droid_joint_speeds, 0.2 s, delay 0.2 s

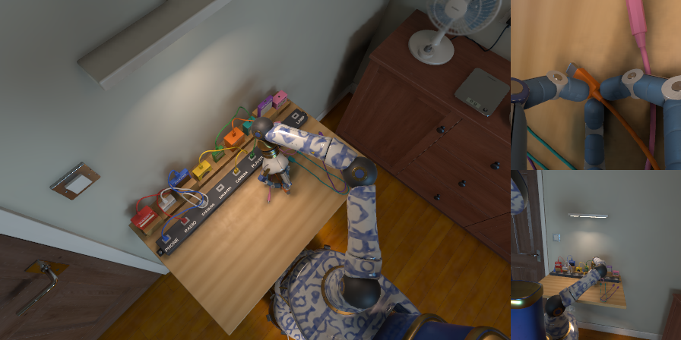R joints 53 63 73 77 139 -111 -147, 450 -119 6, -56 13 -82, 80 -19 -58, 12, tips 0 -15 133, 14 5 132, -11 4 133. Torso joints 399. Base. Camera 271 229 1052, 26 -29 -92, -73 -68 0

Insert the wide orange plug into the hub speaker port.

[0.00, 0.00, 0.00, 0.00, 0.00, 0.00, 0.00, 1.00, 0.000, 0.013, 0.000, -0.014, -0.009, 0.002, 0.011, -0.008, 0.000, 0.000, 0.000, 0.000, 0.00]
